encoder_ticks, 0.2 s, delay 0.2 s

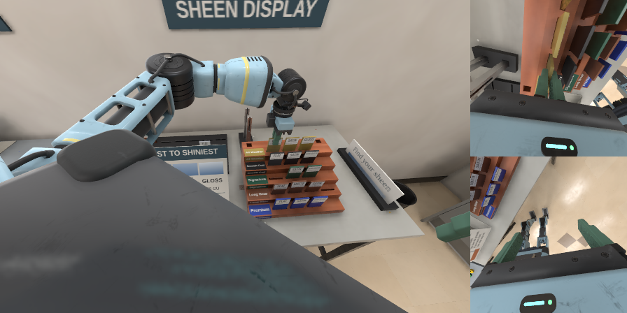R joints 115 56 -80 126 -68 103 -107, 317 -235 344, 0 0 -100, 1 -100 0, 110. L joints 105 26 -103 77 -82 83 -3, 539 164 194, 0 1 -100, -79 -62 -1, 5. Torso joints 514. Base. Head 33 47. Camera 83 44 589, 57 38 -73, 55 -83 0
3353,2688,1142,3486,1276,3222,832,110,3247,2349,882,2923,1115,2988,2018,5,514,0,0,2048,2429,2585

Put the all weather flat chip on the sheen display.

3353,2688,1143,3486,1276,3222,832,110,3244,2349,881,2923,1113,2985,2019,28,514,0,0,2048,2429,2585
